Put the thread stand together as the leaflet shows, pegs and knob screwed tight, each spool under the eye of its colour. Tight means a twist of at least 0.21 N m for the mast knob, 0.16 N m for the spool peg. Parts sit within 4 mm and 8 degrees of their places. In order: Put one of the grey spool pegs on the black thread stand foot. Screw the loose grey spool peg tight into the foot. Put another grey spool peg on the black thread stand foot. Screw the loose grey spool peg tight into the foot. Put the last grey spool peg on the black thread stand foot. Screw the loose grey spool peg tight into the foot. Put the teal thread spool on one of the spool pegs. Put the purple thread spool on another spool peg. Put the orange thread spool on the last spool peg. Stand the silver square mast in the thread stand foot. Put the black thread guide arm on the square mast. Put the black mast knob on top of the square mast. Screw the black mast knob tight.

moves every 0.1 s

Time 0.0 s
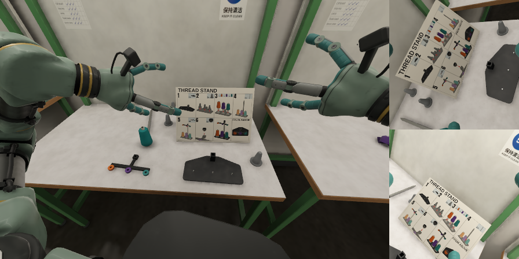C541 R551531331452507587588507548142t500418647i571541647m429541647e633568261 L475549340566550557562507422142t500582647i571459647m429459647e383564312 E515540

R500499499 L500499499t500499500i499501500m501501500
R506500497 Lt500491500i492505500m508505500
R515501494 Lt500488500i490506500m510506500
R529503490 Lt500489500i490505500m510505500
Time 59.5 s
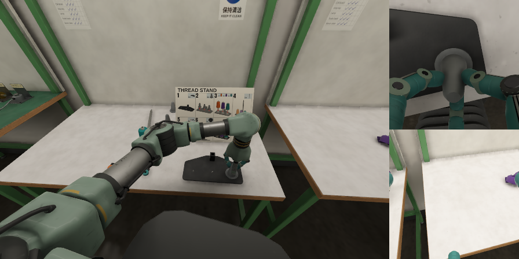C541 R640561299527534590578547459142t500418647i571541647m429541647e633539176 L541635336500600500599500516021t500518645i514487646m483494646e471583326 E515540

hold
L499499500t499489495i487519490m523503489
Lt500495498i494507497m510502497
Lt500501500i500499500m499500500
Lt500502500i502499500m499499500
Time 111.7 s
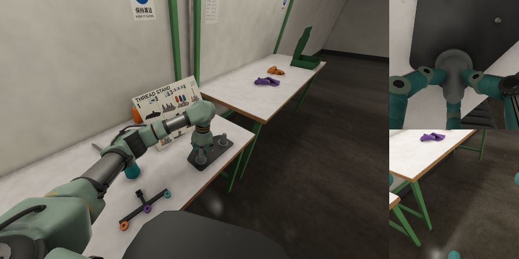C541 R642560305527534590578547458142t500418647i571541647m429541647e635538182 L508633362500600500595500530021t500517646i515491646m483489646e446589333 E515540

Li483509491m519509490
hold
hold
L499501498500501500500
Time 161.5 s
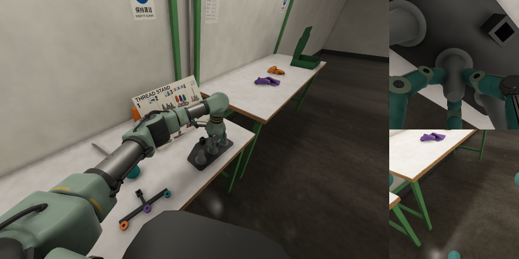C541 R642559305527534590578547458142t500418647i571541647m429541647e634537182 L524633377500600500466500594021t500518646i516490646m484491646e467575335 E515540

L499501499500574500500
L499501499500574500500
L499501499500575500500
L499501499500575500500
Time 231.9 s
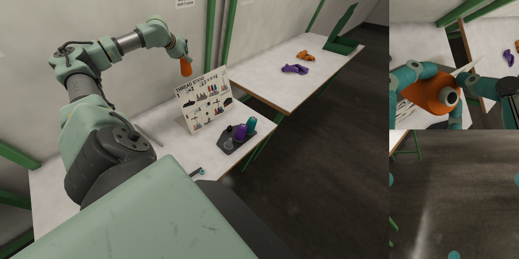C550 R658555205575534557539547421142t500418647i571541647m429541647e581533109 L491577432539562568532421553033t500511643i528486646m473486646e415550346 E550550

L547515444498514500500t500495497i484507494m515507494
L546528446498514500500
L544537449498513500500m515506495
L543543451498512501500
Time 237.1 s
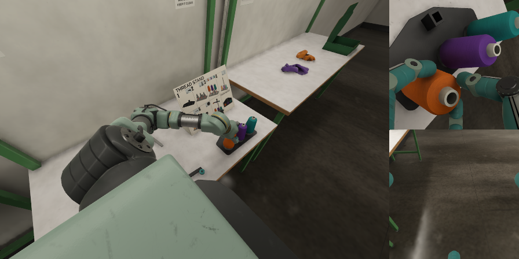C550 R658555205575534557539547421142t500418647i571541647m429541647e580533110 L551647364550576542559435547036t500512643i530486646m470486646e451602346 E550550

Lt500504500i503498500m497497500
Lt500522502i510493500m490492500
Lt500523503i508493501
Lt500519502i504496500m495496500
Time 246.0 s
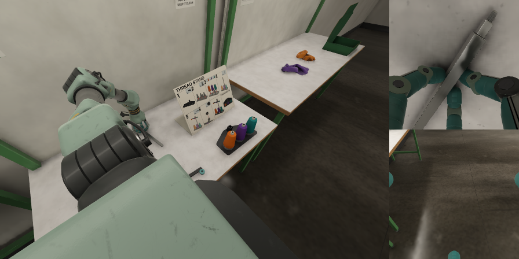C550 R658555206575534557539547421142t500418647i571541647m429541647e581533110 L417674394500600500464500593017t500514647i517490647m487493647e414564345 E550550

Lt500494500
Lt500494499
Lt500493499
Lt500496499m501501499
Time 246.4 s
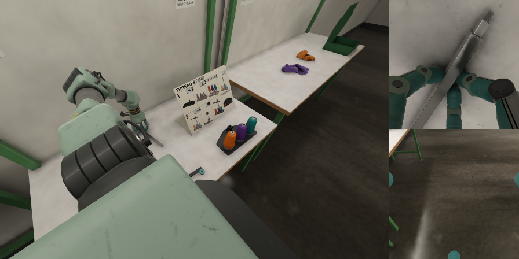C550 R658555205575534557539547421142t500418647i571541647m429541647e581533110 L417673394500600500464500593015t500510648i518488647m487492647e414564345 E550550

Lt500491495i488508494m511507494
Lt500484490i477514487m521512487
L500499499t500479486i470518480m525514482
L500495499500500500500i471519479m519509486
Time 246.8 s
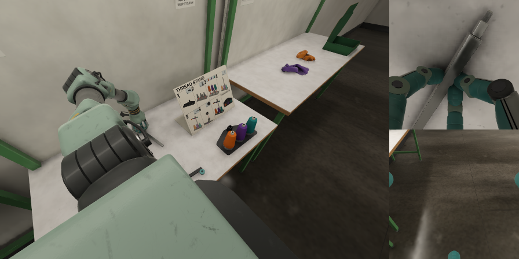C550 R658555205575534557539547421142t500418647i571541647m429541647e581533110 L417674394500600500465500593006t500507646i517488647m494498643e414564344 E550550

L500489499t500481488i472518481m520510485
L500477499i472519480
L503465497501502501500
L516459492503509503500
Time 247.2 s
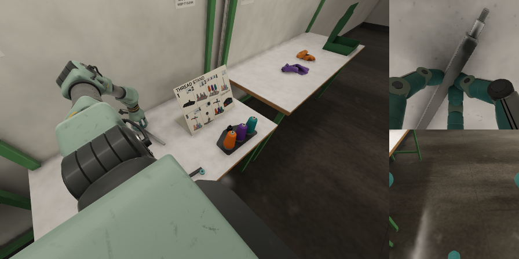C550 R658555205575534557539547421142t500418647i571541647m429541647e581533109 L417667393499600500465499594006t500507646i516488646m494499643e413559344 E550550

L531458485506518505500
L544462479508525506500t500480487i474520481
L552465476510529507500
L556468474512531507500
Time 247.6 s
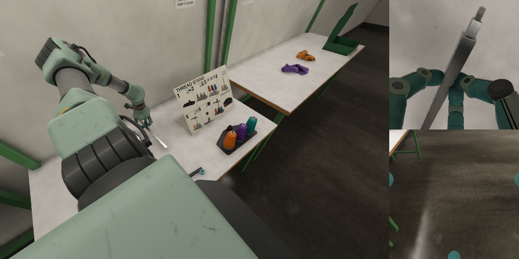C550 R658555205575534557539547421142t500418647i571541647m429541647e581533110 L430656388493599510490490599006t500507646i515487646m494499643e412545343 E550550

L558469474513531507500
L559469474514531506500
L560469474515531505500
L561469475517530504500
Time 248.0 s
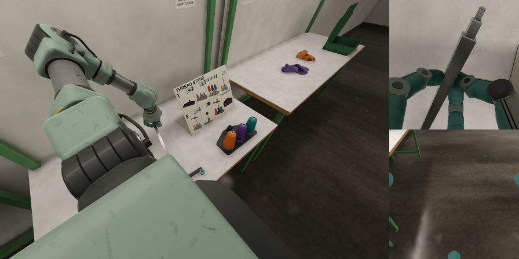C550 R658555205575534557539547421142t500418647i571541647m429541647e581533110 L447647380492596527524476594006t500507646i515487646m494499643e412537343 E550550

L563470477518530502500
L564471479519529501500
L566472481520529500500
L568472484520528499500
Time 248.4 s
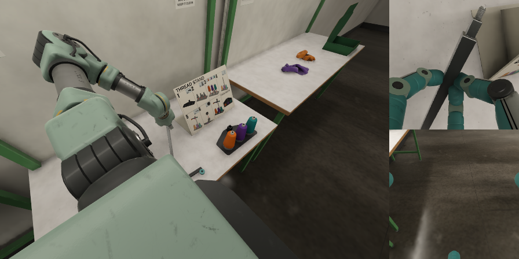C550 R658555205575534557539547421142t500418647i571541647m429541647e581533110 L468639374502589546552459575006t500507646i515487646m494499643e412541343 E550550

L569473487521527497500
L570473493521527495500
L570474497522526494500
L570474502522525493500
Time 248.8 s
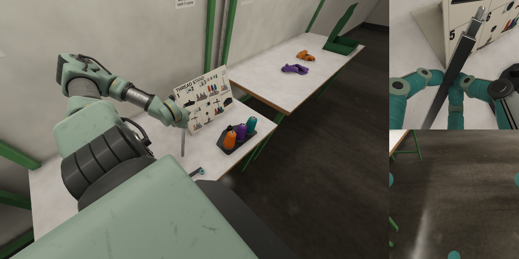C550 R658555205575534557539547421142t500418647i571541647m429541647e581533110 L490631373521576562567443547006t500507646i515487646m494499643e414554345 E550550

L570475506522524491500
L570476510522523490500
L569478513522522488500e520543503
L569480516521521487500e522540503
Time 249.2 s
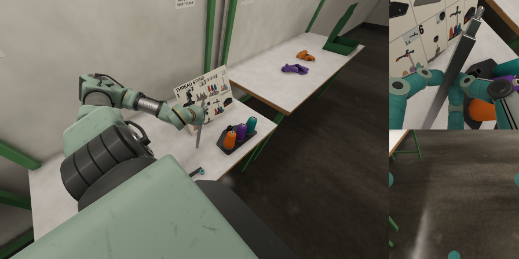C550 R658555205575534557539547421142t500418647i571541647m429541647e581533110 L512623376544557569568428515006t500507646i515487646m494499643e419570347 E550550

L569482519521520485500e525538503
L570484521521519484500e527541501
L569485521520518483500
L564487519518516483500
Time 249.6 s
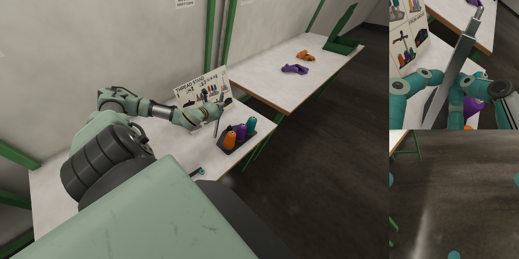C550 R658555205575534557539547421142t500418647i571541647m429541647e581533110 L535618382566532568555418486006t500507646i515487646m494499643e426582347 E550550

L557488517516514484500
L545491514513511487500
L535492511510509490500
L525495508507506492500
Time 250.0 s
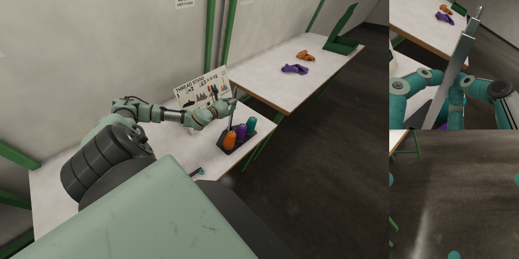C550 R658555205575534557539547421142t500418647i571541647m429541647e580533109 L550615386576514563541414469006t500507646i515487646m494499643e435592346 E550550

L517496505505505494500
L510497503
hold
hold
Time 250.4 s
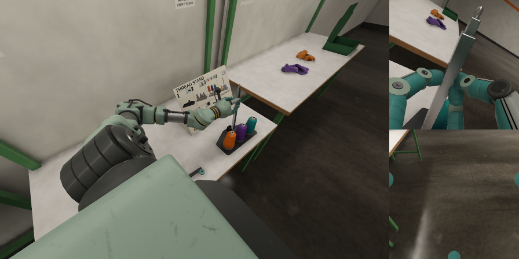C550 R658555205575534557539547421142t500418647i571541647m429541647e580533109 L553614388579508561536414465006t500507646i515487646m494499643e438596346 E550550

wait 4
L499498500
hold
hold
L499498500501499499500
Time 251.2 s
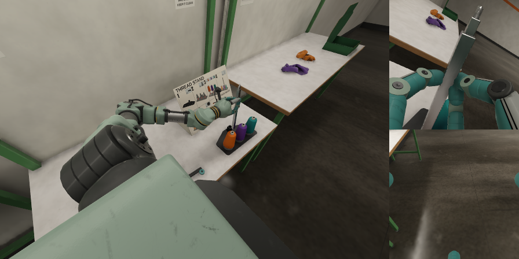C550 R658555205575534557539547421142t500418647i571541647m429541647e580533109 L553614388579508561536414465006t500507646i515487646m494499643e438596346 E550550

L499499500
L499500499502498498500
L500501499502497498500
L500502498502497498500
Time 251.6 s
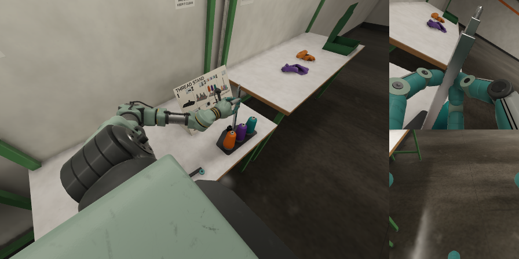C550 R658555205575534557539547421142t500418647i571541647m429541647e580533109 L554614388578506563535414464006t500507646i515487646m494499643e438597345 E550550

L500504499
L499505499501498499500
L499505499501499499500
L499503499
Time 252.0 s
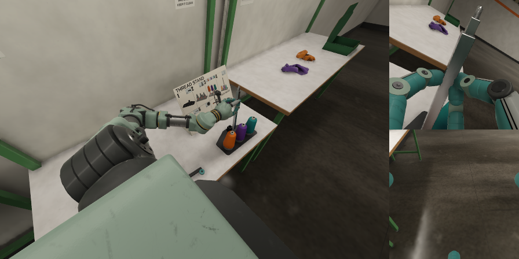C550 R658555205575534557539547421142t500418647i571541647m429541647e580533109 L554616388577504564535414464006t500507646i515487646m494499643e439600344 E550550

hold
hold
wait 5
L499499499501500501500
L499499499503500502500
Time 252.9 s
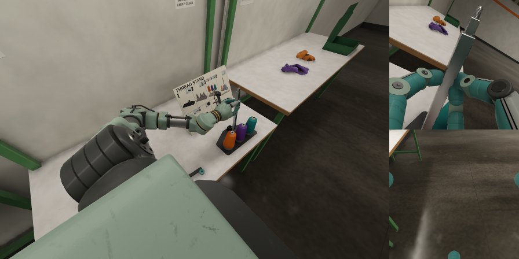C550 R658555205575534557539547421142t500418647i571541647m429541647e580533109 L554617387577504564535414463006t500507646i515487646m494499643e440601343 E550550

L499499499504501504500
L499498500506501505500
L499498500506501505500
L499498500506500505500
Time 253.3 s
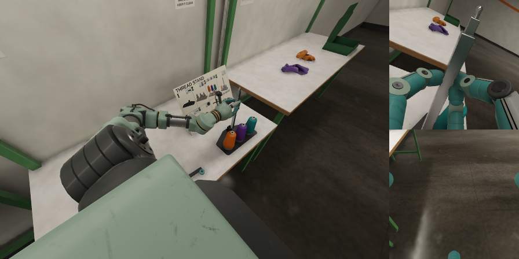C550 R658555205575534557539547421142t500418647i571541647m429541647e580533109 L554617387577504564539418458006t500507646i515487646m494499643e440600344 E550550

L499498499505500504500
L499498499504500503500
L499499499503500502500
hold
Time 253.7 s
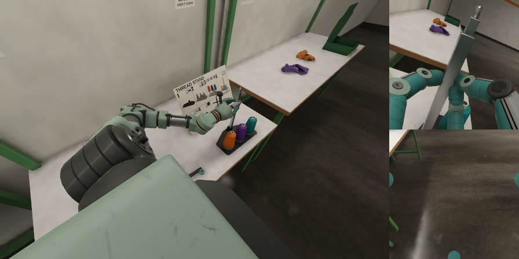C550 R658555205575534557539547421142t500418647i571541647m429541647e580533109 L554617387577504564542421455006t500507646i515487646m494499643e440599344 E550550

L499500500
hold
hold
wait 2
L499498499501500501500
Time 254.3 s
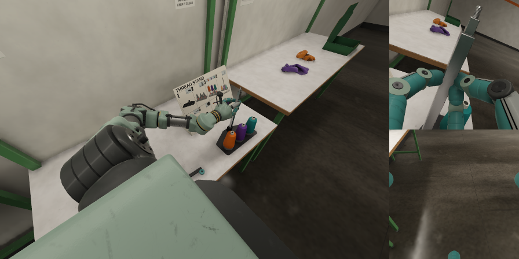C550 R658555205575534557539547421142t500418647i571541647m429541647e580533109 L554617387577504564542422454006t500507646i515487646m494499643e440599344 E550550

L499497499502500501500
hold
L499498499
hold
hold
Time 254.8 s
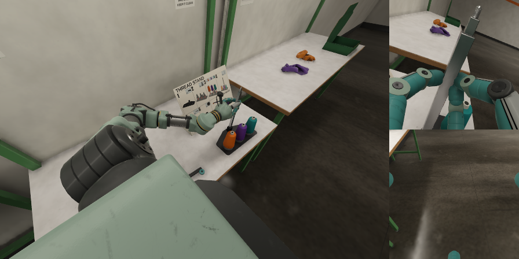C550 R658555205575534557539547421142t500418647i571541647m429541647e580533109 L554617387577504564543423453006t500507646i515487646m494499643e440599344 E550550

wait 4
L499500500
hold
L499502500
L499502499
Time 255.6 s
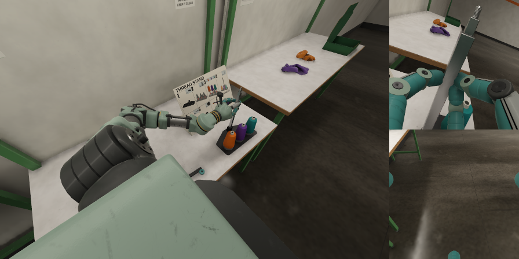C550 R658555205575534557539547421142t500418647i571541647m429541647e580533109 L554617387577504564543423453006t500507646i515487646m494499643e440600344 E550550

L499504499
L498504499
L498505500
L499506500
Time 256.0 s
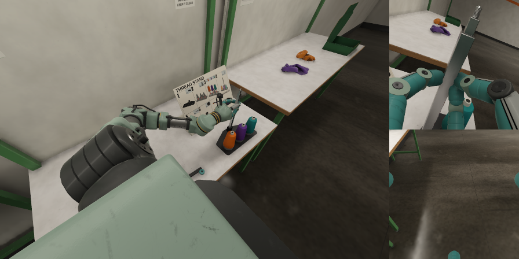C550 R658555205575534557539547421142t500418647i571541647m429541647e580533109 L554619387577504564543423453006t500507646i515487646m494499643e440600344 E550550

L499506500
L499506499
L499506499
L499506499
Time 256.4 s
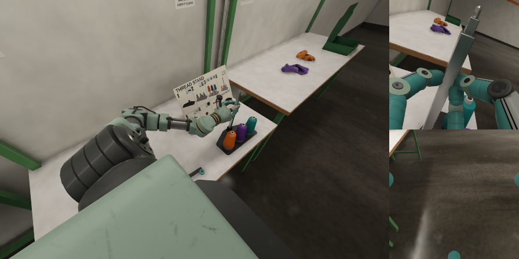C550 R658555205575534557539547421142t500418647i571541647m429541647e580533109 L554621387577504564543423453006t500507646i515487646m494499643e440602343 E550550

L499506500
L499506500
L499506500
L499507500
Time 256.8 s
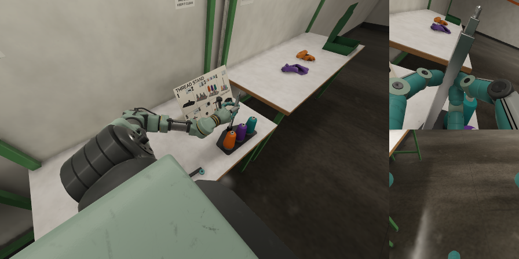C550 R658555205575534557539547421142t500418647i571541647m429541647e580533109 L554624387577504564543423453006t500507646i515487646m494499643e441603342 E550550

L499506500
L499506499
L499506499
L499506499
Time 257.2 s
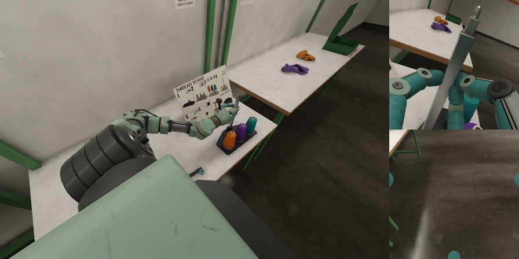C550 R658555205575534557539547421142t500418647i571541647m429541647e580533109 L554626387577504564543423453006t500507646i515487646m494499643e441604341 E550550

L499507500
L499506500
L499505500
hold
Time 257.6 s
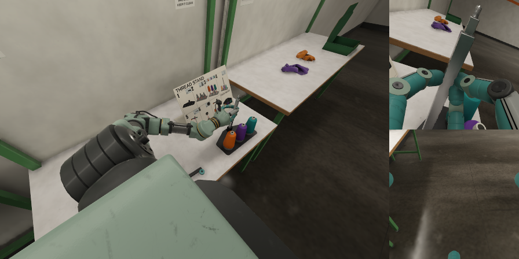C550 R658555205575534557539547421142t500418647i571541647m429541647e580533110 L554628387577503564543423453006t500507646i515487646m494500643e442606340 E550550

L499498500
L499498500
hold
hold
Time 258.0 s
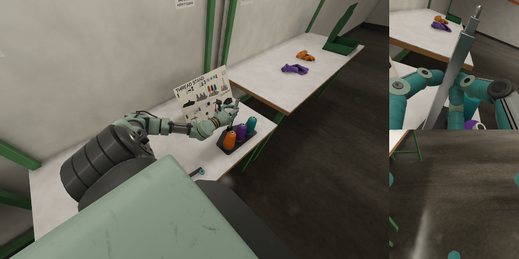C550 R658555205575534557539547421142t500418647i571541647m429541647e580533110 L554628388577504564543423453006t500507646i515487646m494500643e442605341 E550550

hold
hold
Lt500484490i479516486m516507489
Lt500494497i491507496m507503496
Lt500501500i501500500m499500500
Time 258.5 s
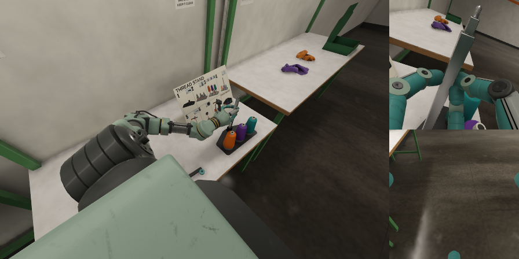C550 R658555205575534557539547421142t500418647i571541647m429541647e580533110 L554628388577504564543423453007t500508646i515487647m493500643e442605341 E550550

Lt500502500i502499500m498499500
Lt500502499i502499499m498498500
Lt500503499i503499499m497498500
Lt500514500i510496500m489492502
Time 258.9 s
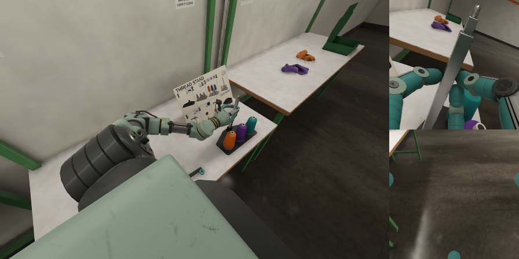C550 R658555205575534557539547421142t500418647i571541647m429541647e580533110 L554628388577504564543423453015t500512646i519485646m490498643e442605341 E550550

L499499499t500519501i515495500m482487503
Lt500516501i510497500m485489503
Li503500500
Li498503500m497497501
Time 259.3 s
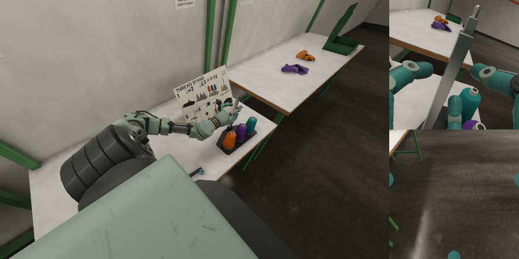C550 R658555205575534557539547421142t500418647i571541647m429541647e580533110 L554628387577504564543423453047t500530647i530482646m474486646e442605341 E550550

Li497503500
hold
hold
hold
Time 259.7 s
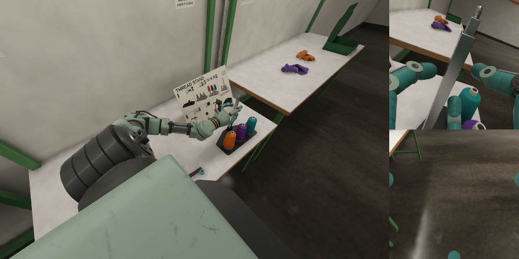C550 R658555205575534557539547421142t500418647i571541647m429541647e580533110 L554628387577504564543423453045t500531647i527484646m474485647e442605341 E550550

Lm499499500
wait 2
L499498500
hold
L498498500
L496497497
L492495494
L485490488
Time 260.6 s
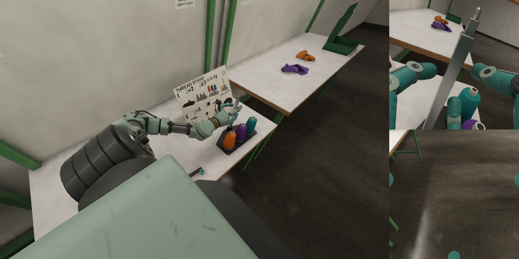C550 R658555205575534557539547421142t500418647i571541647m429541647e580533110 L553627387577504564543423453046t500531647i527484646m473484647e441605341 E550550

L478486482498500500500
L467489473488498499500
L459494466477495498500
L454503461465493497500
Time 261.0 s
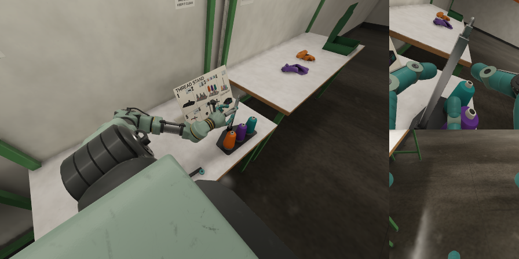C550 R658555205574534557539547421142t500418647i571541647m429541647e580533109 L545624380576509565543418461046t500531647i527485646m473484647e432600340 E550550

L452509460457491497500
L452514460453489496500
L452517460451486497500
L453520461452483497500
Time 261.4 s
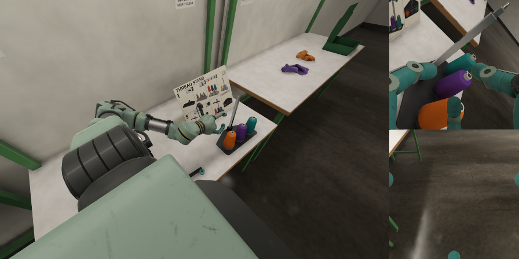C550 R658555205575534557539547421142t500418647i571541647m429541647e581533110 L530629368570537562541409507046t500531647i527485646m473484647e421590340 E550550

L454521461453480498500
L454523462454477499500
L454525463455474501500
L455526463457471502500
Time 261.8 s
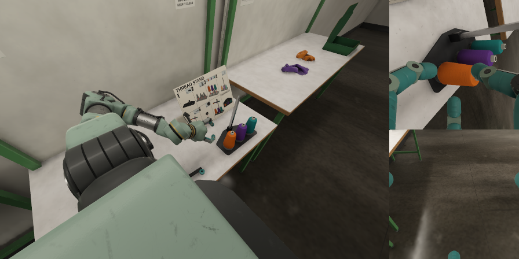C550 R658555205575534557539547421142t500418647i571541647m429541647e581533110 L516637357558564551532425558046t500531647i527485646m473484647e416580341 E550550

L455527464460469504500
L456528464463466506500
L456529465465464508500
L457531465467462510500
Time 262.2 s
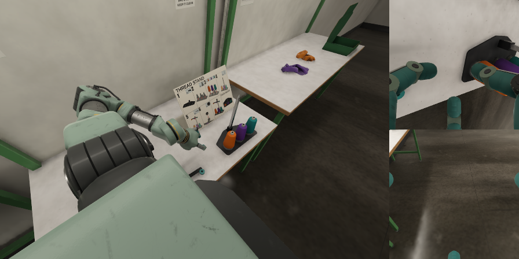C550 R658555205575534557539547421142t500418647i571541647m429541647e581533110 L502646345539585536509458590046t500531647i527485646m473484647e414576341 E550550

L458532466469461512500
L459533466471460513500
L461533468473461514500
L466529472477465513500
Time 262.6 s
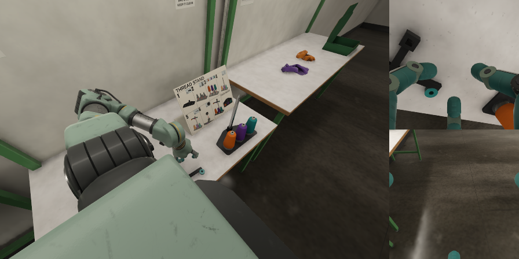C550 R658555205575534557539547421142t500418647i571541647m429541647e581533110 L488657335515597518472487595046t500531647i527485646m473484647e414580340 E550550

L472524477482471511500
L479517483487479509500
L484513487490485506500
L490507492494491504500
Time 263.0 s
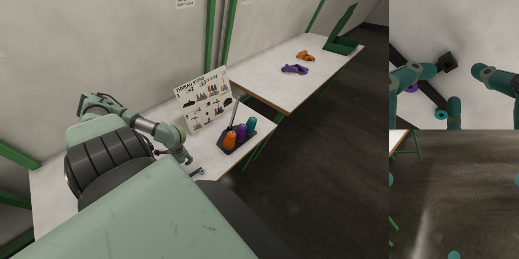C550 R658555205575534557539547421142t500418647i571541647m429541647e581533110 L480664328502600503448498586046t500531647i527485646m473484647e414582339 E550550

hold
hold
hold
hold
L499504500
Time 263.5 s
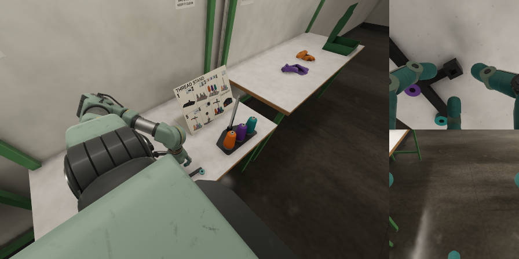C550 R658555205575534557539547421142t500418647i571541647m429541647e581533110 L479665327500600501445499583046t500531647i527485646m473484647e414583339 E550550

L499508500
L499515500
L500519499
L500519499
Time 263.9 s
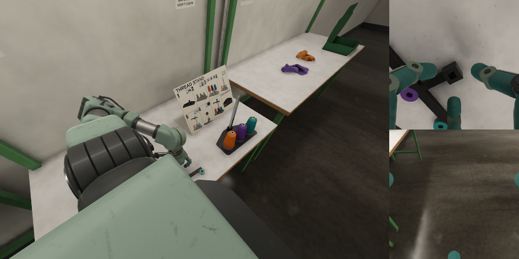C550 R658555205575534557539547421142t500418647i571541647m429541647e581533110 L479669327500600501445499583046t500531647i527485646m473484647e414585338 E550550

L499516499
L499512499
L499509500
hold
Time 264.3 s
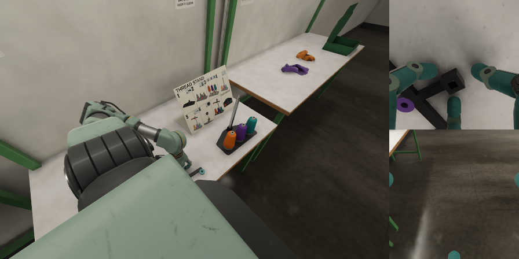C550 R658555205575534557539547421142t500418647i571541647m429541647e581533110 L479673327500600501445499583046t500531647i527485646m473484647e415589336 E550550

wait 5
L499500499
hold
hold
Lt500495500i497502500m504502500
Li496502500
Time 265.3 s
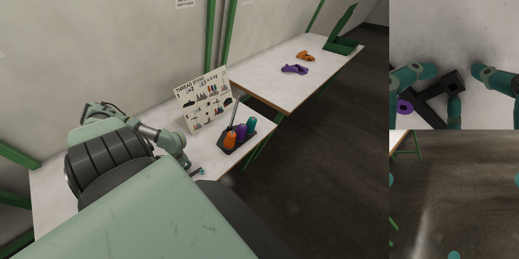C550 R658555205575534557539547421142t500418647i571541647m429541647e581533110 L479674327500600501445499583045t500530647i527485646m473485646e415589336 E550550

Lt500495500m504502500
Lt500495500i496502500m504502500
Lt500495500i496502500m504502500
L500500500t500495500i496502500m504502500
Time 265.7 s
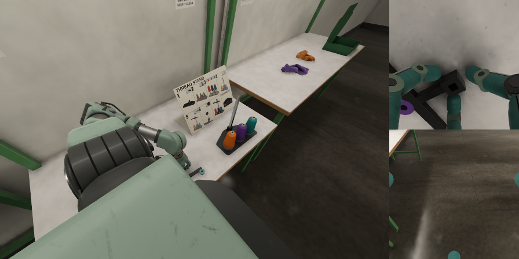C550 R658555206575534557539547421142t500418647i571541647m429541647e581533110 L479674327500600501445499583033t500523647i522487646m478487646e415589336 E550550

Lt500495500i496502500m504502500
Lt500495500i496502500m504502500
L499500500t500495500i496502500m504503500
Lt500495500i496502500m504503500
